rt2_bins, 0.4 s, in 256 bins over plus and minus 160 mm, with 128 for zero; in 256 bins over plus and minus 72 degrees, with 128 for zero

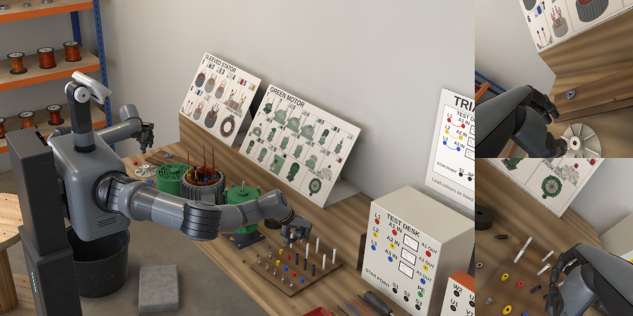R 594 -357 115, -1 0 -100, 100 -1 -1, 0, tips 17 33 108, 25 54 109, 6 45 65, -13 42 58. L 452 506 119, 0 -1 -100, -70 -72 1, 36, tips 17 -20 123, 26 -73 125, 6 -73 125, -13 -40 67. Base. Camera -402 -1595 1292, 46 74 -48, 85 -53 0

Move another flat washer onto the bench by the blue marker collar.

0 121 63 89 128 127 126 254 128 128 128 128 128 128 128 128 128 128 128 128 128 128 128 128 128 128 158 128 128 128 128 128 128 128 128 128 128 128 128 128 128 128
